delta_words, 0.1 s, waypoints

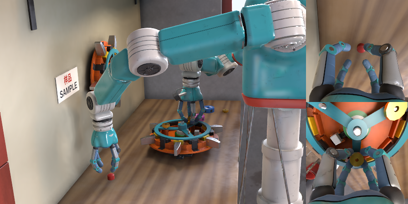R 118 490 1378, -1 100 -1, -8 1 100, 22, tips 0 -19 122, 18 0 123, 0 17 123, -17 0 122. L -171 547 1135, 0 100 1, 67 -1 74, 41, tips 0 27 123, 26 0 123, 0 -27 123, -27 0 123. Base. Camera 592, -1 29 96, 100 5 0

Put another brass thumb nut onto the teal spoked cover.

R right 1 down 1 ccw 16 open 4t500499500i502500500m500501500r497500500 L left 1 away 1 tipaway 0 open 1t500500500i501500500m500500500r500500500 B500500500
